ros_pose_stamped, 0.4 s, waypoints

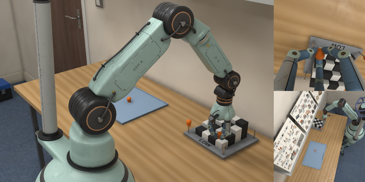R 509 -85 99, -1 2 -100, 29 96 2, 11, tips 0 -13 145, 12 7 145, -12 7 144. Base. Camera -469 -856 897, 53 72 -44, 80 -60 -3
pose: {position: {x: 0.5090, y: -0.0845, z: 0.0991}, orientation: {x: -0.145, y: -0.989, z: -0.009, w: 0.006}}
gripper: {position: 0.0112}
thumb: {thumb_x: 0.0000, thumb_y: -0.0128, thumb_z: 0.1445}
index: {index_x: 0.0125, index_y: 0.0072, index_z: 0.1447}
middle: {middle_x: -0.0120, middle_y: 0.0066, middle_z: 0.1444}
base: {forward: 0.0000, left: 0.0000, turn_left: 0.000}

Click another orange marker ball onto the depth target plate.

pose: {position: {x: 0.5147, y: -0.1066, z: 0.0948}, orientation: {x: -0.145, y: -0.989, z: -0.006, w: 0.004}}
gripper: {position: 0.0248}
thumb: {thumb_x: 0.0000, thumb_y: 0.0132, thumb_z: 0.1271}
index: {index_x: -0.0203, index_y: -0.0121, index_z: 0.1154}
middle: {middle_x: 0.0199, middle_y: -0.0114, middle_z: 0.1172}
base: {forward: 0.0000, left: 0.0002, turn_left: 0.000}
